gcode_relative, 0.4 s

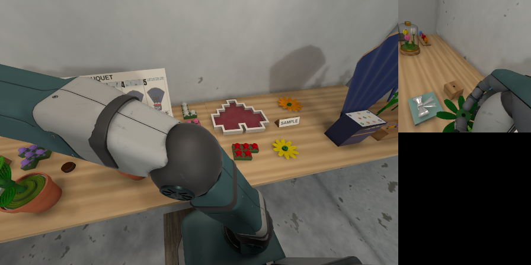R 263 635 258, -29 38 -88, 80 60 0, 6, tips 18 31 107, 18 60 108, 6 44 71. Base. Head -12 49. Camera 17 158 507, 65 -13 -75, -20 -98 0

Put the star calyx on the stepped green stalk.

G91 G1 X-0.3 Y0.4 Z-4.7 A0.0 B0.0 C0.0 S4.8
